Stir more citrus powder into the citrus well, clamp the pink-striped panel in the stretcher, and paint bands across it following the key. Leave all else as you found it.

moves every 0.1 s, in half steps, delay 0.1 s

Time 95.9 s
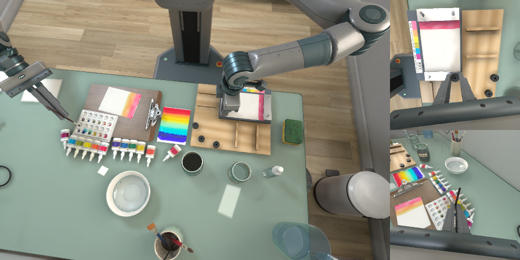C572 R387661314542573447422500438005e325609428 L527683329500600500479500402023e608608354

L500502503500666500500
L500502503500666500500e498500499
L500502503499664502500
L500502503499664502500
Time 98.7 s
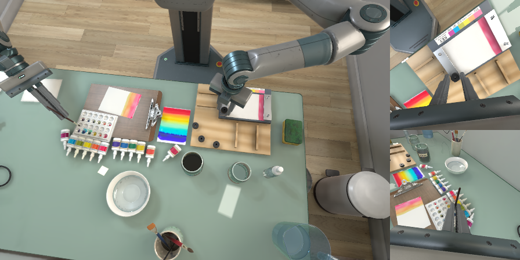C572 R387661314542573447422500438005e325609428 L527683330500600500594500465032e608607354

L502498501500334500500
L502498501500334500500
L502498501500334500500e498498499
L502498501500336500500
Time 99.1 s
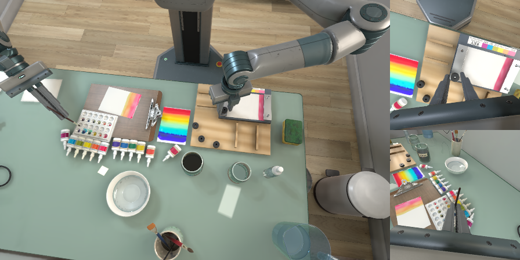C572 R387661314542573447422500438005e325609428 L527683330500600500588500548032e608607354

L502498501500336500500
L502498501500366500500e498498499
L502498501500410500500
hold
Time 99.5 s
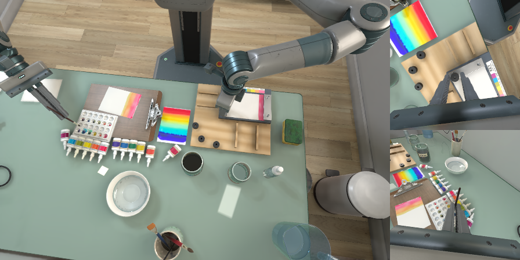C572 R387661314542573447422500438005e325609428 L527683329500600500533500595032e608606354

hold
hold
hold
hold
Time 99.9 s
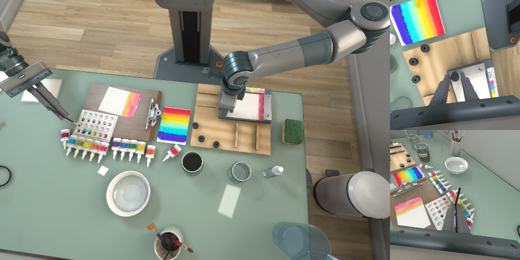C572 R387661314542573447422500438005e325609428 L527683329500600500525500597032e608606354

L500500503500508500488
L500500503500548500500
L500500503500594500500e498498499
L500500503500634500500
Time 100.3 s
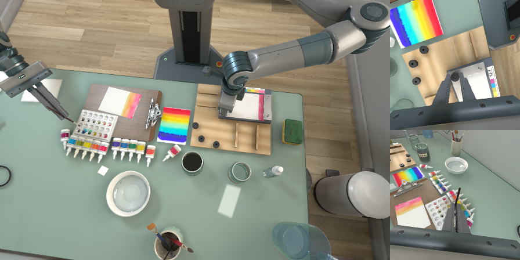C572 R387661314542573447422500438005e325609428 L527683329500600500535500594025e608606354

L500500503500652500493
L500500503500660500504
L500500503500664500500e503506500
L500500503500664500500
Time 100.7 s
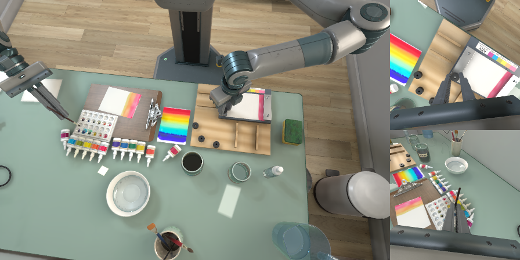C572 R387661314542573447422500438005e325610428 L527683329500600500590500544025e608606354

L500500503500664500500
L500500503500664500500e498502499
L500500503500666500500
L500500503500666500500
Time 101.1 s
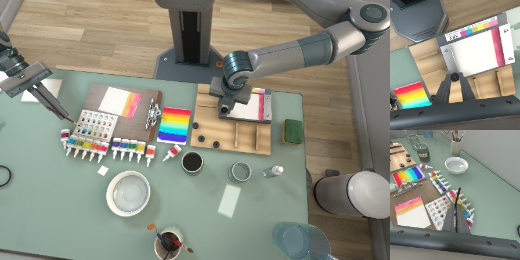C572 R387661314542573447422500438005e325610428 L527683329500600500587500451025e608607354

L502500501500666500500
L502500501500664500500e498502499
L502500501500664500500
L502500501500664500500
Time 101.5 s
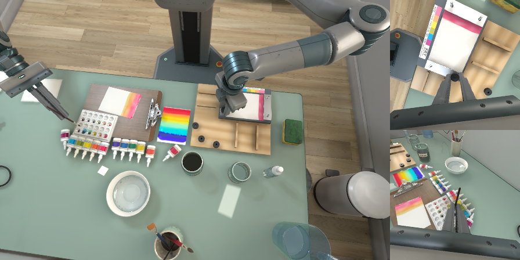C572 R387661314542573446422500438005e325610428 L527683329500600500521500402025e608607354

L502500501500664500500
L502500501500664500500e497504497
L502500501500664500500
L502500501500666500500
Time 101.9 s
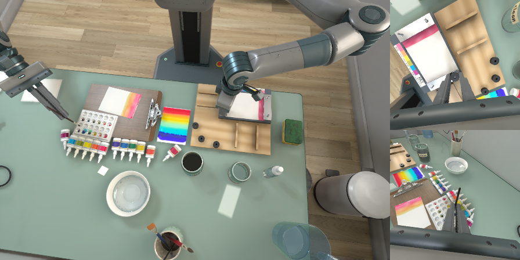C572 R387661314542573446422500438005e325610428 L527683330500600500449500414025e608608354

L502500501500666500500e498498499
L502500501500666500500
L502500501500664500500
L502498501500664500500
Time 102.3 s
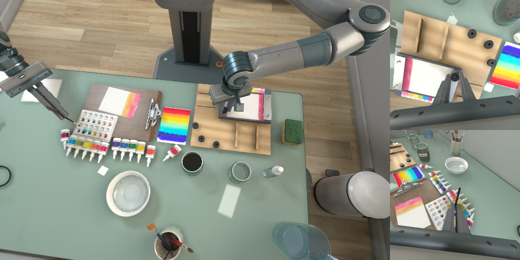C572 R387661314542573447422500438005e325610428 L527683330500600500400500493025e608608354

L502498501500664500500e497506497
L502498501500658500500
L502498501500588500500
L502498501499496502510e496498499
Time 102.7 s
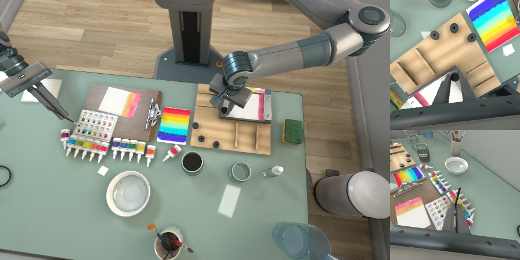C572 R387661314542573447422500438005e325609428 L527683330500600500421500561025e608609354

L502498501499412502507e496496499
L502498501499364502500
L500498503500346500500
L500500503500338500500e497498497
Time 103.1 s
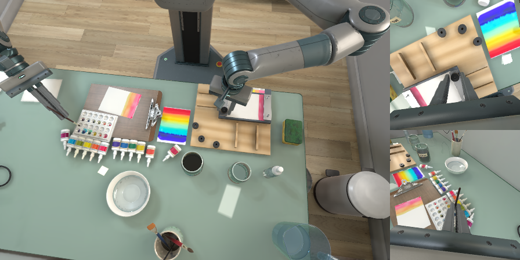C572 R387661314542573447422500438005e325610428 L527683329500600500404500529032e608608354

L500500503500336500500
L502498501500336500500
L502498501499336502500e500498500
L502498501499336502500
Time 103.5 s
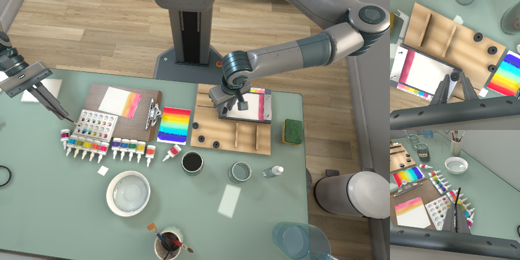C572 R387661314542573447422500438005e325610428 L527683330501600500415500448032e608608354

L502500501499336502500
L502500501499336502500e500496500
L502500501500334500500
L502498501500334500500
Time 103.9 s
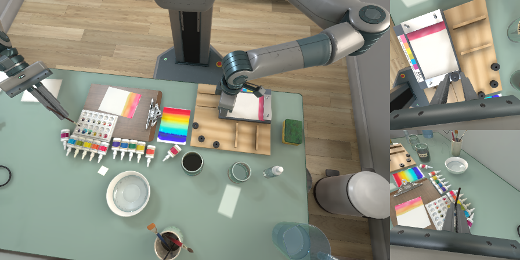C572 R387661314542573447422500438005e325610428 L527683329500600499483500401032e608608354

L502498501500334500500
L502498501499336502500e500496500
L500498503499336502500
L500498503499336502500
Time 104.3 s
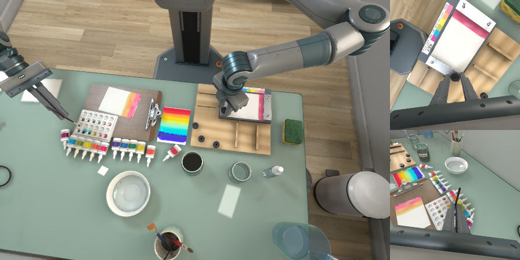C572 R387661314542573447422500438005e325610428 L527683329500600500571500430032e608607354

L500498503499336502500
L502498501500336500500e498496499
L502498501500336500500
L502498501500334500500
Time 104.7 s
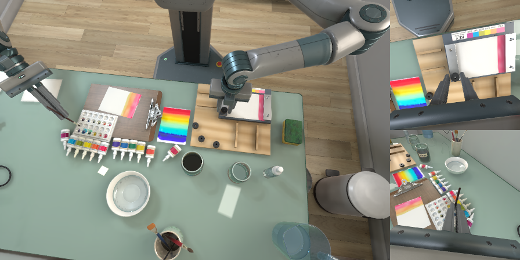C572 R387661314542573447422500438005e325610428 L527683330500600500600500507032e608607354

L502498501500334500500
L502500501499334502500e500496500
L502500501499336502500
L502498501500366500500
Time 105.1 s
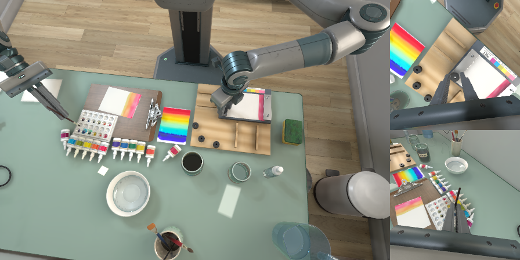C572 R387661314542573447422500438005e325610428 L527683329500600500568500573032e608607354

L502498501500412500500
L502498501
L502498501500482500500
hold
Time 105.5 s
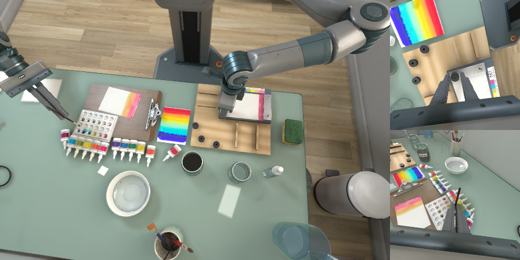C572 R387661314542573447422500438005e325609428 L527683329500600500526500597032e608606354

hold
hold
L500500503500508500488
L500500503500548500500
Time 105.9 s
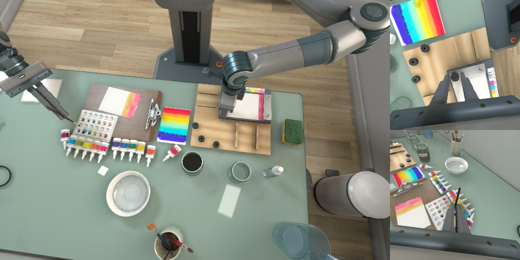C572 R387661314542573447422500438005e325609428 L527683329500600500525500597032e608606354

L500500503500594500500e498500499
L502500501500632500500
L502500501500652500500
L502500501500660500494
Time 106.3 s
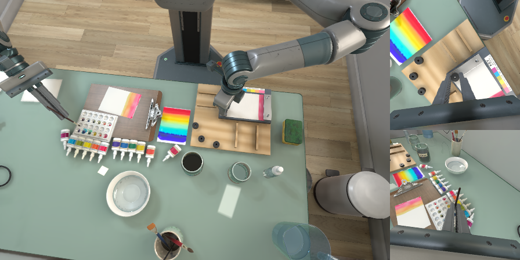C572 R387661314542573447422500438005e325610428 L527683329500600500565500576024e607606354

L502500501500664500500e498504499
L502500501500664500500
L502500501500664500500
L502500501500664500500e498504499
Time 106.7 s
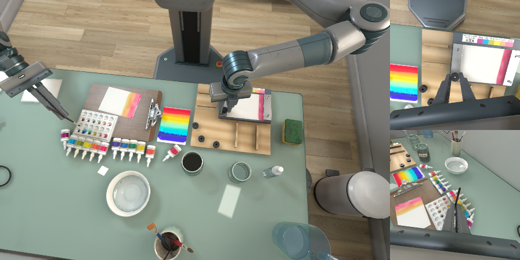C572 R387661314542573446422500438005e325609428 L527683329500600500600500492024e608607354

L502500501500666500500
L502500501500666500500
L502500501498666499500e498500499
L500500503498664499500
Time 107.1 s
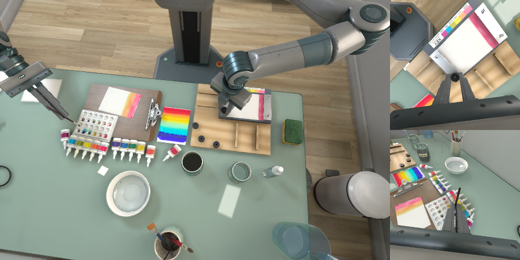C572 R387661314542573447422500438005e325609428 L527683329500600500559500419024e608608355

L500500503498664499500
L500500503498664499500
L500500503500666500500e497504497
L500500503500666500500
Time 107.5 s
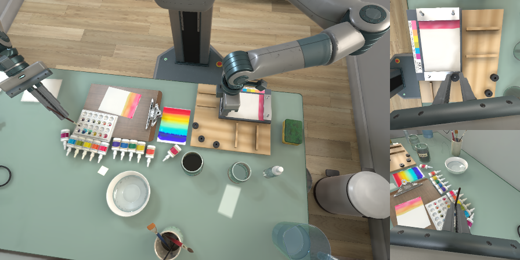C572 R387661314542573447422500438005e325610428 L527683329500600500478500402024e608608354

L500500503500666500500
L500500503500664500500e498500499
L500498503500664500500
L500498503500664500500
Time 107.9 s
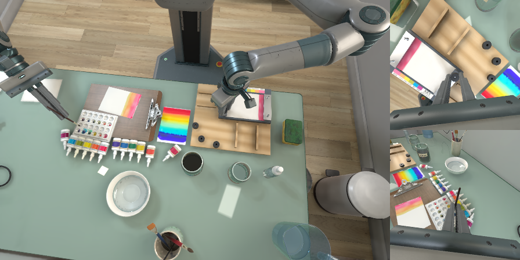C572 R387661314542573447422500438005e325609428 L527683329500600500412500452024e608608354

L500498503498664499500
L500498503498666499500e497504497
L502498501498666499500
L502498501500660500500
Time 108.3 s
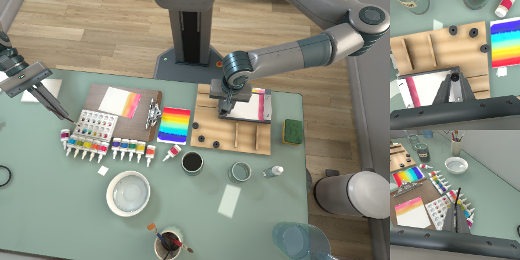C572 R387661314542573447422500438005e325609428 L527683329500600499406500535024e608609354

L502498501500588500500
L502498501500494500510e498500499
L502498501500412500508e493494496
L502498501500364500500
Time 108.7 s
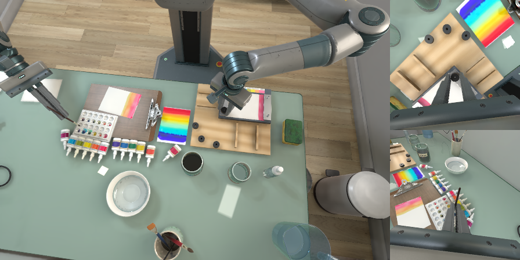C572 R387661314542573447422500438005e325609428 L527683329500600500421500561034e608609354

L500498503500346500500
L502498501500338500500e498496499
L502500501500336500500
L502498501500336500500
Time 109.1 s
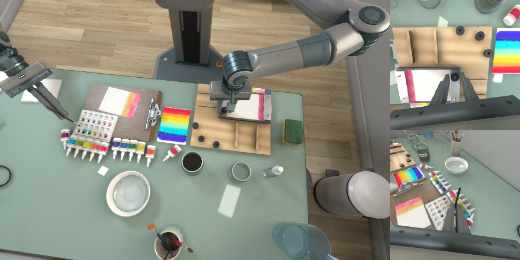C572 R387661314542573447422500438005e325609428 L527683330500600500401500488032e608608354

L502498501500336500500
L500498503499336502500e500496500
L500500503499334502500
L500500503499334502500
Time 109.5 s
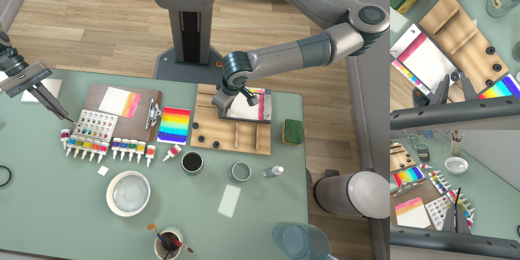C572 R387661314542573447422500438005e325610428 L527683329500600500444500417032e608608354

L502500501499334502500
L502498501500336500500e497500497
L502498501500336500500
L502498501500336500500e498492499
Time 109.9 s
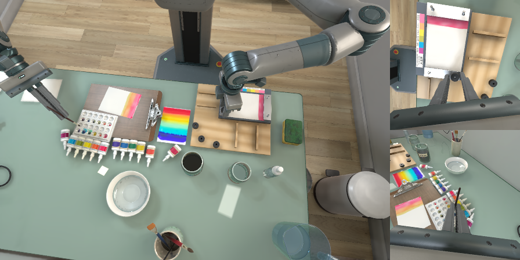C572 R387661314542573446422500438005e325609428 L527683329501600500536500407032e607608354

L502498501499336502500
L502498501499336502500
L502498501499336502500e500498500
L502498501500334500500
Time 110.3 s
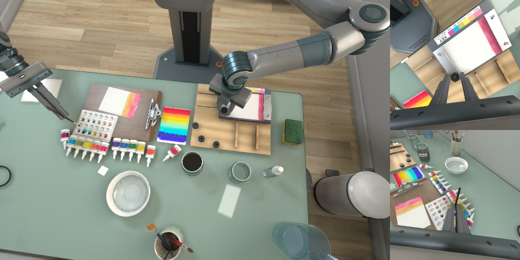C572 R387661314542573447422500438005e325610428 L527683329500600500589500455032e608607354

L502500501500334500500
L502500501500334500500e498496499
L500500503500336500500
L502498501499336502500
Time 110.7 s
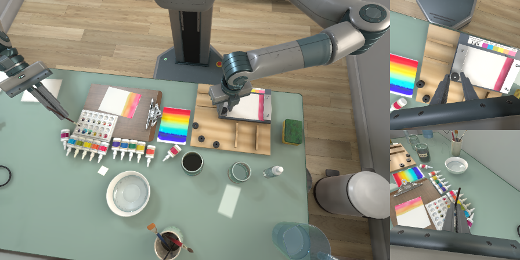C572 R387661314542573447422500438005e325610428 L527683329500600500588500548032e608607354

L500498503499336502500
L502498501500366500500e498496499
L503498503500410500500
L502498501
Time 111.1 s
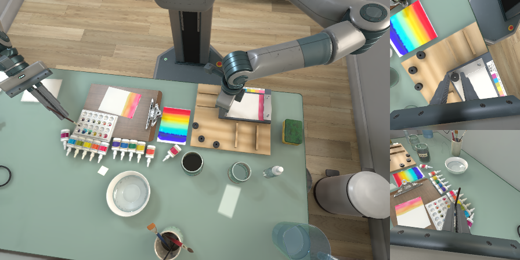C572 R387661314542573446422500438005e325610428 L527683329500600500533500595032e608606354

hold
hold
hold
hold
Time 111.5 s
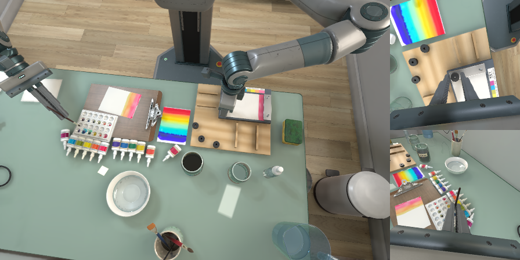C572 R387661314542573447422500438005e325609428 L527683330500600500525500597032e608606354

L502498501500508500488
L502498501500548500500
L502498501500594500500
L502498501500632500500e498504499
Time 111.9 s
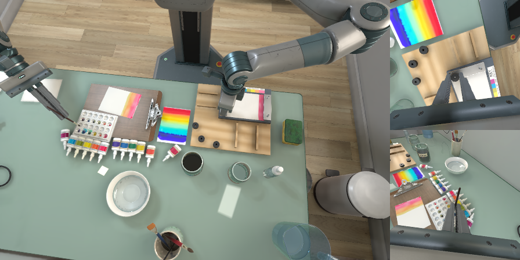C572 R387661314542573447422500438005e325609428 L527683330500600500541500591024e608606354

L502498501500652500500
L502498501500660500494
L502498501500664500500e498502499
L502498501500664500500
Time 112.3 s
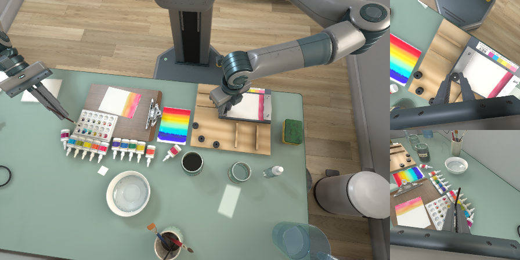C572 R387661314542573447422500438005e325610428 L527683330500600500590500544024e608607354

L502498501500666500500
L502500501500664500500e498502499
L502500501500666500500
L502500501500664500500
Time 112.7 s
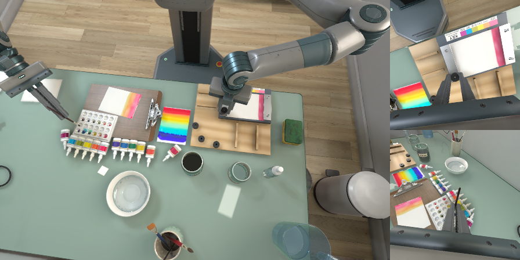C572 R387661314542573447422500438005e325609428 L527683330500600500592500461024e608607354

L502500501498664499500
L502500501500664500500e498500499
L502500501498666499500
L502498501498666499500
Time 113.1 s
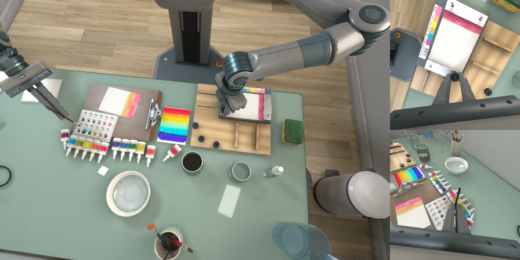C572 R387661314542573447422500438005e325609428 L527683330500600500531500405024e608608354

L502498501500666500500
L502498501500664500500e498502499
L502498501500664500500
L502498501500664500500
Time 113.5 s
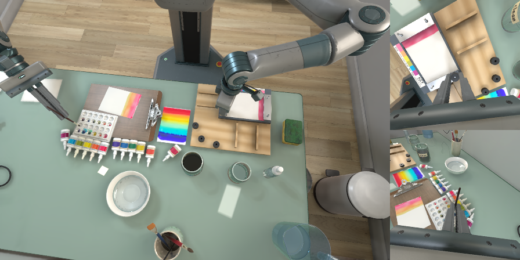C572 R387661314542573447422500438005e325610428 L527683329500600500440500420024e608608354

L502498501500664500500e498502499
L502498501500666500500
L502498501500666500500
L502498501500666500500e498502499
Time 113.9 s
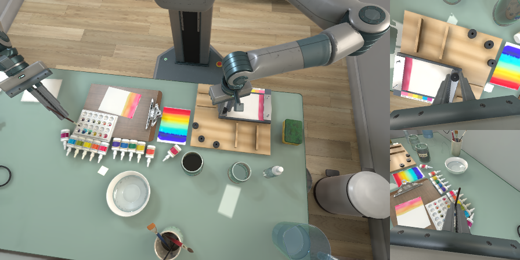C572 R387661314542573447422500438005e325610428 L527683329500600500402500482024e608608354

L502498501500664500500
L502498501500658500500
L502498501500588500500
L502498501500496500510e498498499
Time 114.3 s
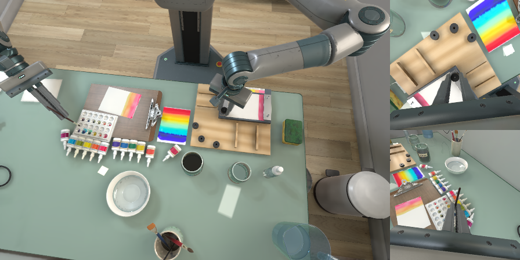C572 R387661314542573447422500438005e325609428 L527683329500600500421500561024e608609354

L502498501500412500508e498496499
L500498503500364500500
L500498503500344500500
L500498503500338500500e498496499
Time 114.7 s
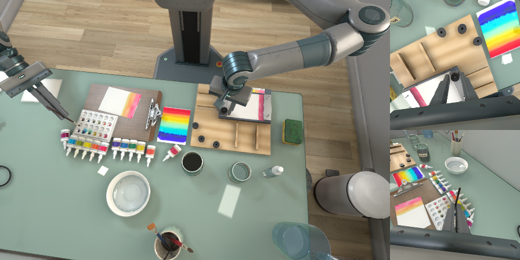C572 R387661314542573447422500438005e325609428 L527683330500600500402500519032e608608354

L502500501499336502500
L502498501499336502500
L502500501499336502500
L502498501500336500500e497500497
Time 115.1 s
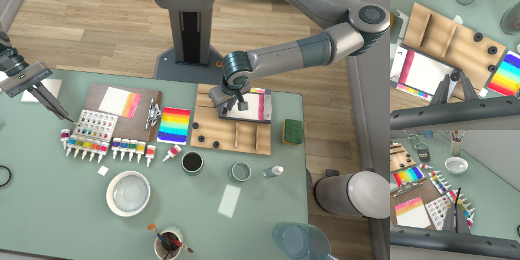C572 R387661314542573447422500438005e325610428 L527683329500600499415500448032e608608354

L502500501500336500500
L502498501500336500500e498492499
L500498503499334502500
L500498503499334502500
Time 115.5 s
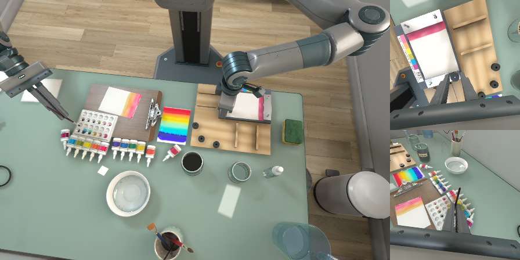C572 R387661314542573447422500438005e325609428 L527683329501600500483500401032e607608354

L500498503499334502500
L502498501499336502500e498500499
L502500501500336500500
L502498501500336500500e498492499
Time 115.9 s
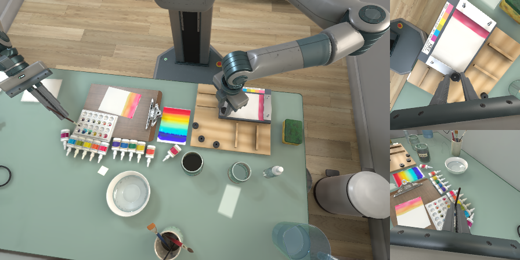C572 R387661314542573446422500438005e325610428 L527683330500600500563499423032e608608354

L502500501500336500500
L502498501499336502500
L502498501499336502500
L503498503499334502500e502494501
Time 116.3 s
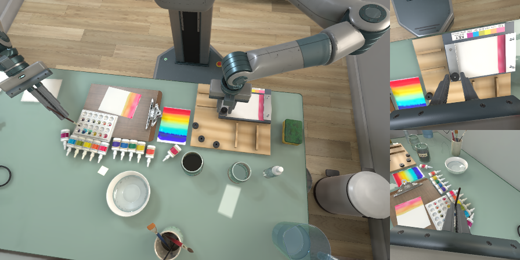C572 R387661314542573447422500438005e325610428 L527683329500600500600500496032e607607354

L503498503500334500500
L502498501500334500500
L502498501500336500500
L502500501500366500500
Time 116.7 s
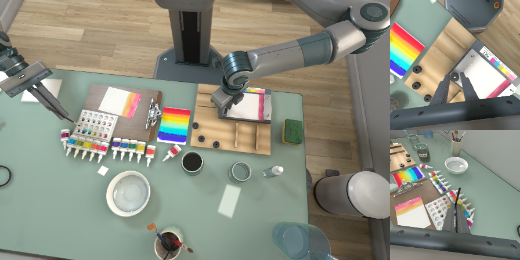C572 R387661314542573446422500438005e325610428 L527683330500600500560500580032e608606354

L502500501500412500500
hold
L500498503500482500500
hold
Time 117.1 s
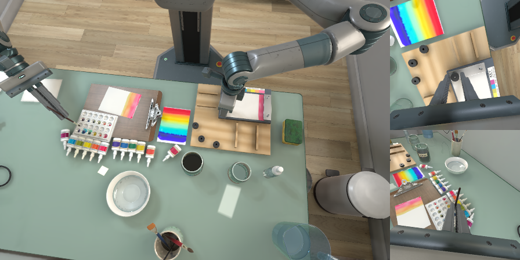C572 R387661314542573447422500438005e325610428 L527683329500600500526500597032e608607354

hold
L502498501
L502498501500500500486
L502498501500530500500e498496499
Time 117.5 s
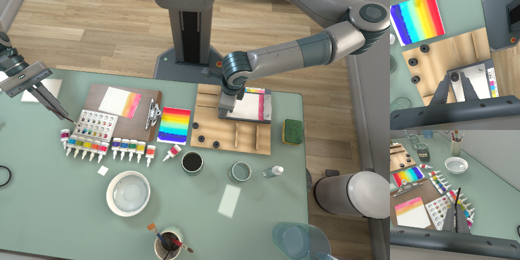C572 R387661314542573447422500438005e325610428 L527683330500600500525500597032e607607354

L502498501500574500500
L502498501500616500500
L502498501500642500500e498504499
L502498501500654500500
